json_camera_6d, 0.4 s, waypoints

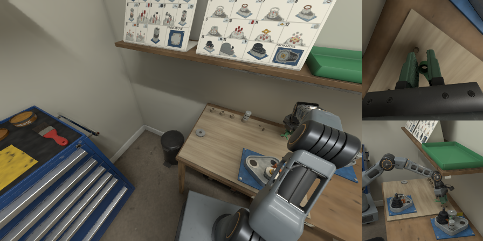R 633 57 692, 36 56 75, 29 70 -66, 18. Base. Camera 1408, 0 -69 -72
{"arm": {"position": [0.633, 0.057, 0.692], "rotation": [0.887, -0.453, -0.093, 0.287, 0.696, -0.658], "gripper": 0.018}, "base": [0.000, 0.000, 0.000]}

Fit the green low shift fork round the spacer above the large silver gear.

{"arm": {"position": [0.530, 0.100, 0.574], "rotation": [0.887, -0.453, -0.093, 0.287, 0.696, -0.658], "gripper": 0.000}, "base": [0.000, 0.000, 0.000]}
